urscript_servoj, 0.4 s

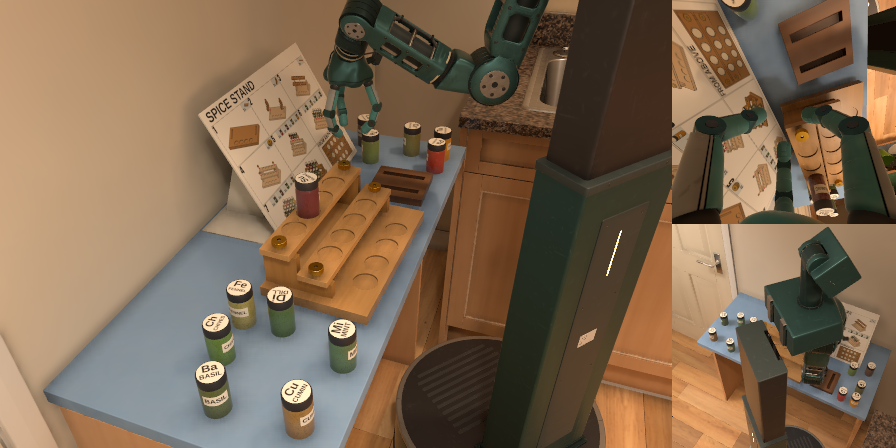R joints -59 7 116 -35 -104 -125, 300 265 166, -5 3 -100, -98 18 5, 48, tips 0 -32 153, 28 16 153, -28 16 152. Torso joints 829. Base. Camera -648 801 680, 73 -38 -57, -48 -88 -3
servoj([-1.0323, 0.1207, 2.0198, -0.6109, -1.8123, -2.1751])
rq_move(172)
set_thumb([0.000, -0.032, 0.153])
set_index([0.028, 0.016, 0.153])
set_middle([-0.028, 0.016, 0.152])
set_torso([0.829])
set_base([0.000, 0.000, 0.0000])

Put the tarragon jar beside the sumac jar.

servoj([-0.7538, 0.0708, 2.0036, -0.5859, -1.6756, -2.2551])
set_index([0.028, 0.017, 0.153])
set_middle([-0.028, 0.017, 0.152])
set_base([0.000, 0.000, 0.0002])
